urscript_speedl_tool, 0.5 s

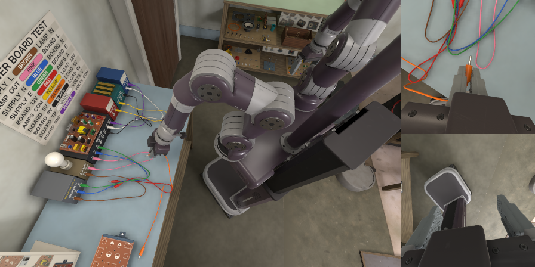R 514 646 671, 0 100 0, 97 0 24, 94. L -176 742 268, -46 87 -17, -23 7 97, 11. Base. Camera 872, 3 90 44, 100 -4 0

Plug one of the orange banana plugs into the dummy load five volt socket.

speedl(in_tool([0.001, 0.000, 0.000, 0.00, 0.00, 0.00]), a=5) # right
rq_move(0) # right
speedl(in_tool([-0.097, 0.223, -0.053, -0.34, 0.13, 0.35]), a=5) # left
rq_move(255) # left
set_base([0.000, 0.000, 0.000])
